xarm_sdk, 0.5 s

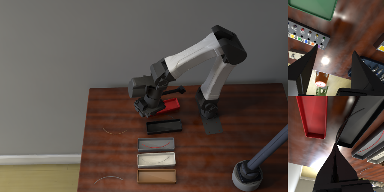R 282 -297 64, 25 2 -97, -45 89 -10, 0. L 400 291 129, 3 -3 -100, -2 100 -3, 75. Camera 386 496 1235, -5 -60 -80, -99 15 -5
right.set_servo_cartesian([282.2, -296.6, 64.4, -174.4, 13.6, -151.7])
right.set_gripper_position(0)
left.set_servo_cartesian([399.7, 290.8, 128.6, -178.3, 1.6, -178.6])
left.set_gripper_position(850)

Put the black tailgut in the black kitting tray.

right.set_servo_cartesian([279.2, -274.3, 48.0, -176.2, 9.4, -150.4])
left.set_servo_cartesian([399.7, 290.7, 128.6, -178.3, 1.6, -178.6])
